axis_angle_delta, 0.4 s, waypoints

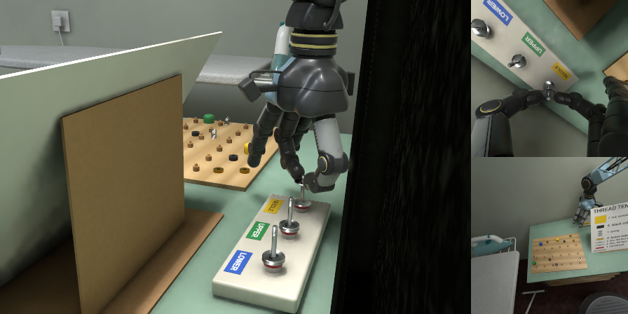R 803 41 828, 0 0 -100, -57 82 0, 17, tips 0 -23 158, 30 105 171, 0 17 160, -30 105 171. Camera 843 -566 1077, -21 92 -34, 97 23 2

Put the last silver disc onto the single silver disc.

position: 0.0 0.0 -0.9; gripper: 0.3; thumb: 0.0 0.2 -0.1; index: 0.0 0.0 0.0; middle: 0.0 -0.4 -0.2; ring: 0.0 0.1 -0.1
